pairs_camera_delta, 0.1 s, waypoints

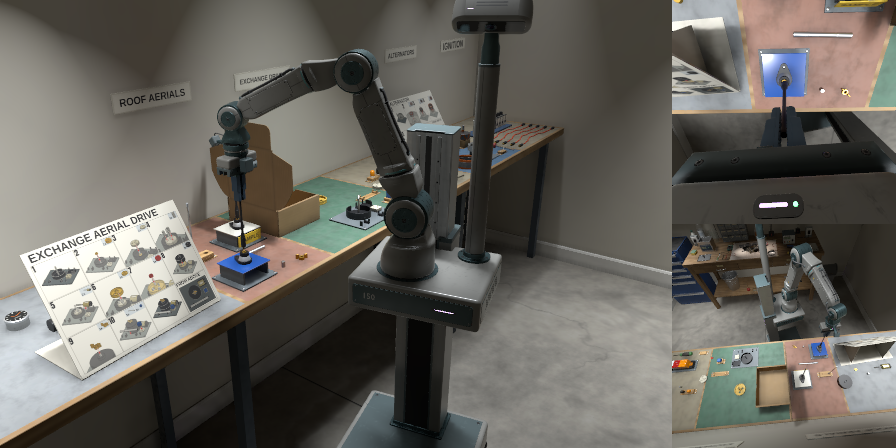R -268 -78 1615, 1 92 38, 56 -32 76, 6. Base. Camera 1637, -2 -93 -38

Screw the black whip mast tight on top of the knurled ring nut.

position x=+0 y=+4 z=+1 rotation rx=+0.0 ry=+1.0 rz=+0.4 grip=-6 | base forward=+0 left=+0 turn_left=+0.0
